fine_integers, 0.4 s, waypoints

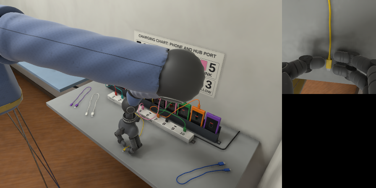R 497 -366 858, -8 5 -100, 11 -99 -6, 15, tips 0 -19 158, 15 18 160, -15 18 160. Base. Camera 39 -950 1661, 58 61 -54, 73 -69 1
49687,-36648,85841,-30813,-1807,1131,1460,0,-1928,15818,1517,1779,15972,-1517,1786,16010,0,0,0

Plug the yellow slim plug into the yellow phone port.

49665,-36652,85141,-30818,-1809,1049,1477,0,-1948,15825,1517,1854,15995,-1517,1758,16012,-5,0,-1
